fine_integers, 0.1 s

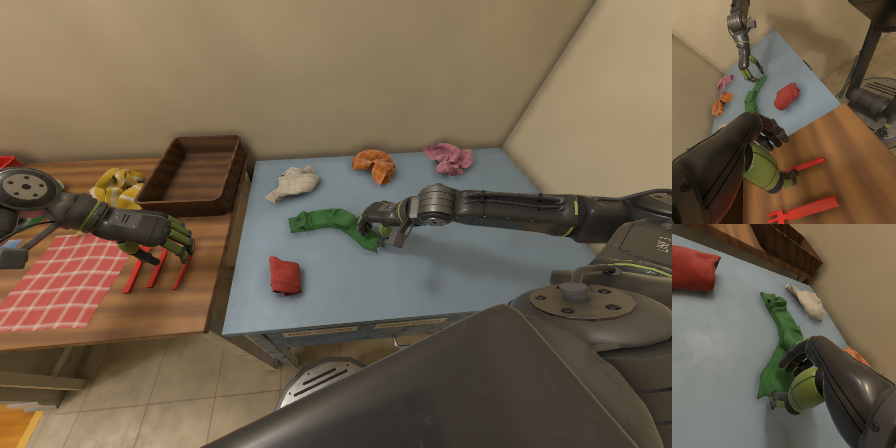R 389 -255 854, 2 3 -100, 90 44 3, 36, tips 15 21 125, 21 72 125, 4 72 126, -13 73 122, -28 74 109. L 455 212 933, -1 1 -100, 22 97 0, 44, tips 15 -17 124, 21 -76 126, 4 -76 125, -13 -77 122, -28 -79 109. Base. Head -22 52. Camera 92 -28 1374, 57 -23 -79, -37 -93 0
38895,-25464,85446,16574,26613,522,3571,1494,2132,12471,2115,7219,12499,400,7187,12555,-1251,7271,12196,-2769,7441,10901,45544,21172,93342,-3535,-31083,-88,4402,1508,-1708,12435,2091,-7618,12563,416,-7602,12496,-1288,-7650,12176,-2777,-7877,10903,0,0,0,-3837,9090

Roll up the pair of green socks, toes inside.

39113,-25450,84439,16567,26605,390,3567,1500,2134,12475,2118,7213,12501,397,7180,12558,-1248,7276,12192,-2760,7448,10898,45533,21176,93348,-3536,-31082,-76,4432,1453,-1703,12422,2094,-7609,12565,430,-7561,12501,-1292,-7656,12172,-2773,-7877,10905,13,-22,5,-3816,9090
